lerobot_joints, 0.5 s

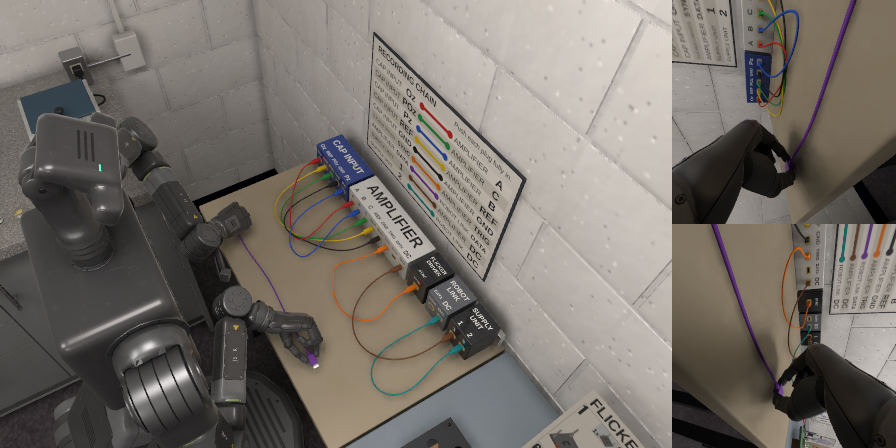R joints 2 7 -61 109 -56 -108 29, 288 -105 17, 6 -71 -71, 100 2 7, 5, tips 14 31 125, 16 59 126, 7 44 74, -10 40 66, -21 39 59. L joints 35 56 -96 127 -16 -107 69, 285 333 17, 5 71 -70, -100 0 -7, 4, tips 14 -31 124, 16 -58 125, 6 -44 74, -10 -40 66, -22 -39 59. Torso joints 352. Base. Camera 80 -592 1209, 30 52 -80, 87 -49 0
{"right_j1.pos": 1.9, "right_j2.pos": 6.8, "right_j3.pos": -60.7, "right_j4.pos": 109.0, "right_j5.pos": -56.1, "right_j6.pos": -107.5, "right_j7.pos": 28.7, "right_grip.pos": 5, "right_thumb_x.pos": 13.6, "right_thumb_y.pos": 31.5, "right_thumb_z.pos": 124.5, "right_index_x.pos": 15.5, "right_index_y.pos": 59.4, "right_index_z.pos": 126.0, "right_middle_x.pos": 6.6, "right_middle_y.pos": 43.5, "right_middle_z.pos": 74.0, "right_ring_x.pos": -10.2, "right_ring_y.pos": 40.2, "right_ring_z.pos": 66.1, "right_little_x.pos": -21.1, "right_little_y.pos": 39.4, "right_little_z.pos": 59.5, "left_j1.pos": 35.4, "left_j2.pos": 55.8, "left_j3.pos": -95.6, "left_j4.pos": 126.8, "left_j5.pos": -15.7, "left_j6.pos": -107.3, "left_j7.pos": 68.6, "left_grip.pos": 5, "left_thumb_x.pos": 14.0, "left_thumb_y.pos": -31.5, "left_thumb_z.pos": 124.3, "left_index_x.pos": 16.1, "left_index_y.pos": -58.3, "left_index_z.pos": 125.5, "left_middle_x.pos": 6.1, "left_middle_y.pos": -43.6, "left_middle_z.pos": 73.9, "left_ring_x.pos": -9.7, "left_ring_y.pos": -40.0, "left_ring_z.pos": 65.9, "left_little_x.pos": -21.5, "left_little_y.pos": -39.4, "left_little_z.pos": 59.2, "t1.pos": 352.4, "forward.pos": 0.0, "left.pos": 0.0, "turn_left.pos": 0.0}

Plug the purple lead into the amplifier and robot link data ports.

{"right_j1.pos": 7.0, "right_j2.pos": 11.3, "right_j3.pos": -55.4, "right_j4.pos": 122.2, "right_j5.pos": -46.1, "right_j6.pos": -99.2, "right_j7.pos": 9.3, "right_grip.pos": 0, "right_thumb_x.pos": 15.0, "right_thumb_y.pos": 42.6, "right_thumb_z.pos": 121.2, "right_index_x.pos": 17.9, "right_index_y.pos": 49.9, "right_index_z.pos": 122.0, "right_middle_x.pos": 6.6, "right_middle_y.pos": 43.7, "right_middle_z.pos": 68.4, "right_ring_x.pos": -10.2, "right_ring_y.pos": 40.1, "right_ring_z.pos": 61.0, "right_little_x.pos": -20.2, "right_little_y.pos": 40.4, "right_little_z.pos": 55.2, "left_j1.pos": 45.7, "left_j2.pos": 57.5, "left_j3.pos": -93.3, "left_j4.pos": 135.1, "left_j5.pos": -12.2, "left_j6.pos": -99.2, "left_j7.pos": 52.4, "left_grip.pos": 0, "left_thumb_x.pos": 14.9, "left_thumb_y.pos": -41.3, "left_thumb_z.pos": 122.1, "left_index_x.pos": 17.4, "left_index_y.pos": -50.3, "left_index_z.pos": 122.6, "left_middle_x.pos": 6.2, "left_middle_y.pos": -43.6, "left_middle_z.pos": 68.5, "left_ring_x.pos": -9.6, "left_ring_y.pos": -39.9, "left_ring_z.pos": 60.6, "left_little_x.pos": -20.4, "left_little_y.pos": -40.5, "left_little_z.pos": 55.1, "t1.pos": 353.2, "forward.pos": 0.2, "left.pos": 0.0, "turn_left.pos": 0.0}
